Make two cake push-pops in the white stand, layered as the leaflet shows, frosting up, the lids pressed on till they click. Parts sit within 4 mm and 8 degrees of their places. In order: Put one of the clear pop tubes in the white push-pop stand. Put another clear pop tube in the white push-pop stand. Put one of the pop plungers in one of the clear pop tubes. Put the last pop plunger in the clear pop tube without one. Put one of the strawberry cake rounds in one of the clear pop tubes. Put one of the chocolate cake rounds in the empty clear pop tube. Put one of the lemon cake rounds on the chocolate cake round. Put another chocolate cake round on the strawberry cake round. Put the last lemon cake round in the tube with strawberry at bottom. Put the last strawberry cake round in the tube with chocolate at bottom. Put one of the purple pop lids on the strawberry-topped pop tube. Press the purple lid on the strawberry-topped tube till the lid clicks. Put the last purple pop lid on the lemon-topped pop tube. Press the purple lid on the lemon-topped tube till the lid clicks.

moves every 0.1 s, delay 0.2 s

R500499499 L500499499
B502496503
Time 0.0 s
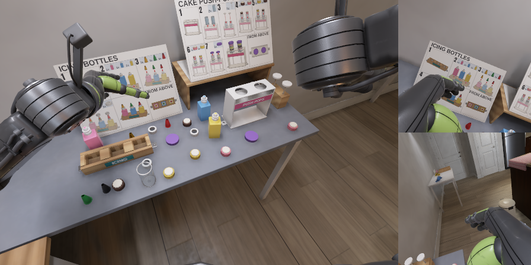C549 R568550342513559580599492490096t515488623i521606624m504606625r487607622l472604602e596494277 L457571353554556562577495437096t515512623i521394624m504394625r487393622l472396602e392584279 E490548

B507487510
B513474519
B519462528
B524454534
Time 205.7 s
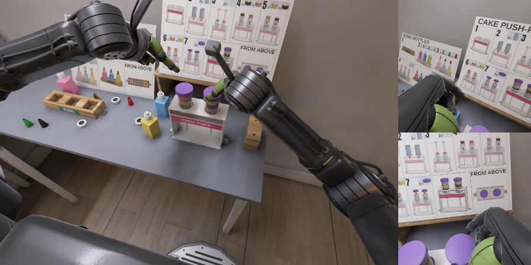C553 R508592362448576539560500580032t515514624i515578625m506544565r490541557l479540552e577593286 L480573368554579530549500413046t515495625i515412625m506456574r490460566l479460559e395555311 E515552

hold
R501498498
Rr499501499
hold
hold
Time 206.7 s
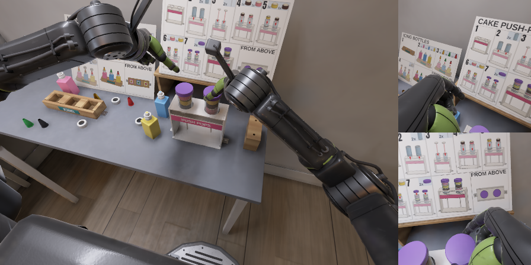C553 R508593362448576539560500580032t515514624i515578625m506545563r490542556l478541551e577594285 L480573368554579530549500413046t515495625i515412625m506456574r490460566l479460559e395555311 E515552

hold
R500499499t500512499i501488499r500501500
Rt500504500i500496500
Rt500499500i500501500r500499500
Rt500497500i500503500r500499500
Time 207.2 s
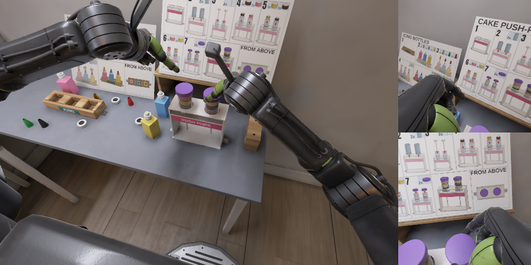C553 R508594362448576539560500580034t515513624i515579626m506545563r490542556l478541551e577594285 L480573368554579530549500413046t515495625i515412625m506456574r490460566l479460559e395555311 E515552

Rt500495500i500505500
Rt500491500i500509500m500499505r500500503l500499501
Rt500494500m500498507r500499504l501498505
Ri500504500m500498508r500499507l500499504
Rm500500506l500499503
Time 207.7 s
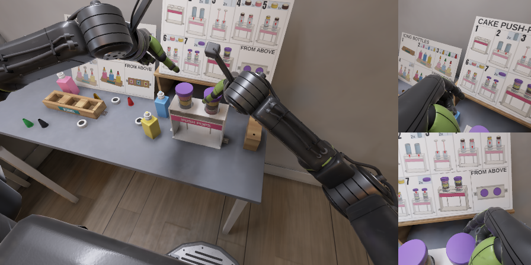C553 R508594362448576539560500580045t515505625i515587626m506543567r490541559l478540553e577594285 L480573368554579530549500413046t515495625i515412625m506456574r490460566l479460559e395555311 E515552

Rm500501504r500500504l500500502
Rt500501500m500501503r500500502
Rr500500502l501500502
Rr500500502
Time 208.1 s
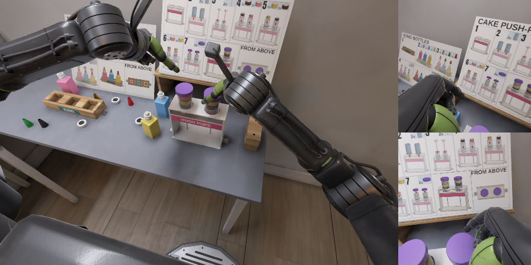C553 R508594362448576539560500580045t515505624i515588626m506543574r490540564l478540557e577594285 L480573368554579530549500413046t515495625i515412625m506456574r490460566l479460559e395555311 E515552

R502497498t500493500i500507500l500500502
R507486497500501500500t500490500i500509500l500500502e505491504
R514475495500502500500
R529478490500504500500t500496500
R544487485499507499500i500501500
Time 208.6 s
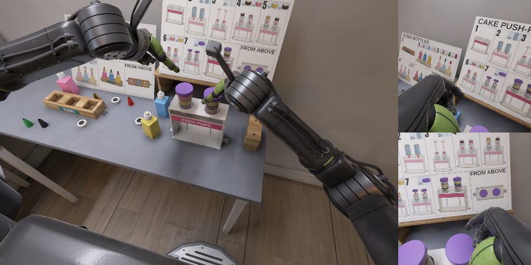C553 R510590361448576539560500580056t515498625i515596626m506543574r490540566l478539559e579591286 L480573368554579530549500413046t515495625i515412625m506456574r490460566l479460559e395555311 E515552

R552495483499508499500
R553499482500508499500e534502478
R553501482499508499500e535501476
R552500483499508500500e532501474
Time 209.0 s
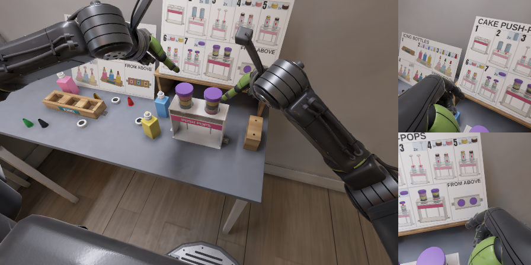C553 R529586355453577544568500573059t515496625i515598626m506543574r490540566l478539559e592592279 L480573368554579530548500413046t515495625i515412625m506456574r490460566l479460559e395555311 E515552

R552500483499508500500e531500472
R552500482499508499500e530499470
R553501482499508499500e529498469
R552501483500508499500e527496467
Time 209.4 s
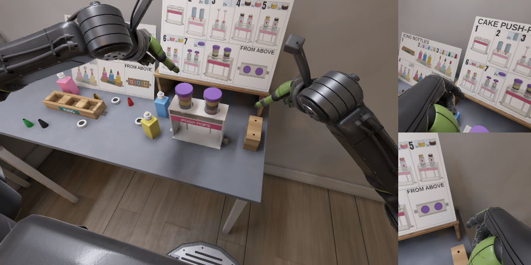C553 R552587349459578548577500564059t515496625i515598626m506543574r490540566l478539559e605592267 L480573368554579530549500413046t515495625i515412625m506456574r490460566l479460559e394555311 E515552

R550500483500508499500e525494467
R548499484499508499500
R541500486499507500500
R532500489500505500500
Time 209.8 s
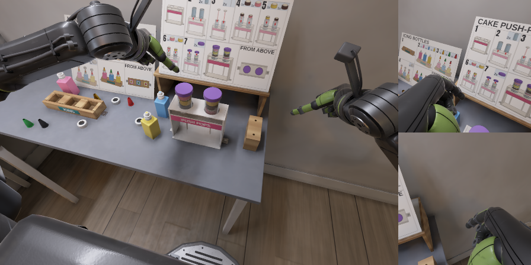C553 R575587342466578552584500554059t515496625i515598626m506543574r490540566l478539559e616589252 L480573368554579530549500413046t515495625i515412625m506456574r490460566l479460559e394555311 E515552

R517500494
R506499498500501499500
hold
hold
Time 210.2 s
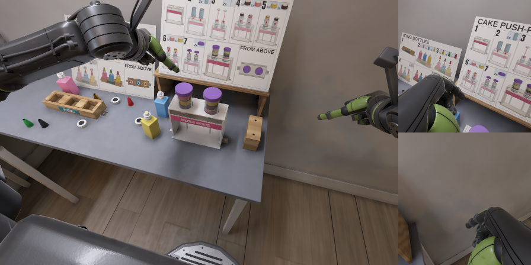C553 R586588339469579554587500549059t515496625i515598626m506543574r490540566l478539559e619588246 L480573368554579530549500413046t515495625i515412625m506456574r490460566l479460559e394555312 E515552

R499499499
hold
R499499498
hold
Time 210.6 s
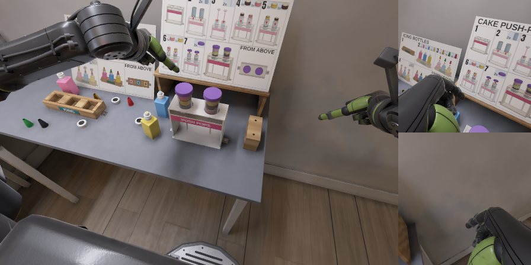C553 R586588339470579554587500549059t515496625i515598626m506543574r490540566l478539559e620588246 L480573368554579530549500413046t515495625i515412625m506456574r490460566l479460559e394555311 E515552

R499500499
hold
hold
hold
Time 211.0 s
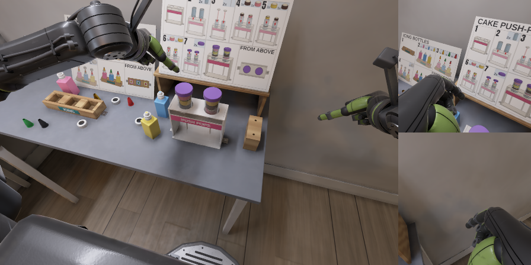C553 R586588339470579554587500549059t515496625i515598626m506543574r490540566l478539559e619588246 L480573368554579530549500413046t515495625i515412625m506456574r490460566l479460559e394555311 E515552

hold
hold
hold
hold
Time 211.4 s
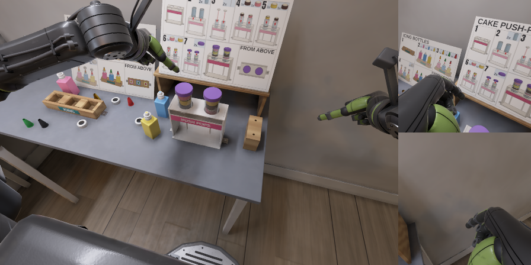C553 R586588339470579554587500549059t515496625i515598626m506543574r490540566l478539559e619588246 L480573368554579530549500413046t515495625i515412625m506456574r490460566l479460559e394555311 E515552

hold
hold
hold
hold
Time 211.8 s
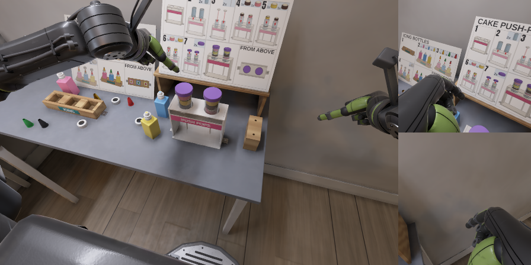C553 R586588339470579554587500549059t515496625i515598626m506543574r490540566l478539559e619588246 L480573368554579530549500413046t515495625i515412625m506456574r490460566l479460559e394555311 E515552

done
